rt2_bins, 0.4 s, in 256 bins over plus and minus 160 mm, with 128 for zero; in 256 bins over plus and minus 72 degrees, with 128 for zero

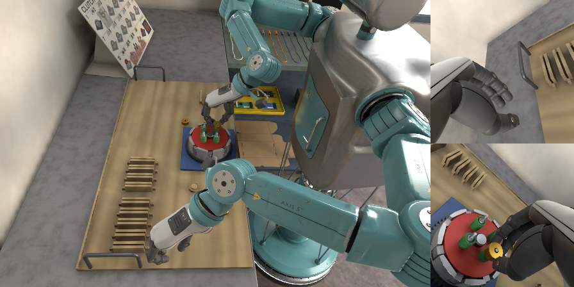R 429 21 961, -1 -3 -100, 99 -12 -1, 11, tips 7 34 122, 24 61 125, 7 58 124. L 537 418 971, 0 1 -100, -91 -42 0, 21, tips 15 -29 125, 23 -64 126, 7 -65 126. Base. Camera 508 676 1552, -8 -69 -72, -100 4 8

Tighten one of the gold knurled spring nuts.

0 128 126 128 128 127 128 255 130 128 128 128 128 128 128 128 128 128 128 128 128 128 128 199 128 128 128 128 128 128 128 128 128 128 128 128
